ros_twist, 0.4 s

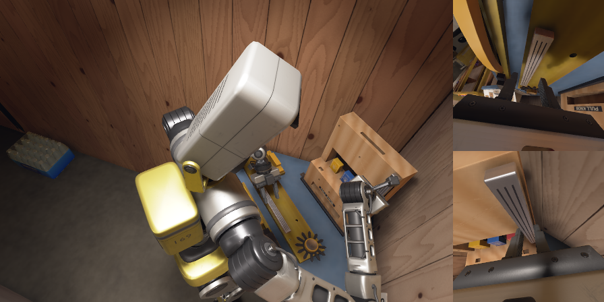R 544 -188 262, 76 -4 -64, -5 -100 0, 22. L 318 41 45, -3 -65 -76, 100 -5 0, 44. Base. Camera -68 -329 1018, 27 55 -79, 89 -45 -1

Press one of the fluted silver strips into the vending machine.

right_twist: {linear: {x: 0.025, y: 0.001, z: 0.000}, angular: {x: 0.00, y: 0.00, z: 0.00}}
right_gripper: {position: 0.000}
left_twist: {linear: {x: -0.001, y: 0.001, z: 0.000}, angular: {x: 0.00, y: 0.00, z: 0.00}}
left_gripper: {position: 0.044}
cmd_vel: {linear: {x: 0.000, y: 0.000}, angular: {z: 0.000}}
